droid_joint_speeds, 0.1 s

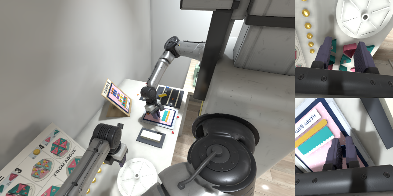R joints 76 44 -121 114 87 -57 -92, 323 -189 56, -35 14 -93, 36 93 0, 11. L joints 71 52 -92 133 69 -85 -4, 354 193 183, 0 0 -100, -100 -6 0, 44. Torso joints 588. Base. Camera 111 383 763, 32 -67 -67, -92 -40 -4

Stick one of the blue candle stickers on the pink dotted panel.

[0.10, -0.15, -0.08, -0.49, 0.18, -0.34, -1.44, 1.00, 0.00, 0.00, 0.00, 0.00, -0.01, 0.00, 0.00, 0.53, 0.002, 0.000, 0.000, 0.00]
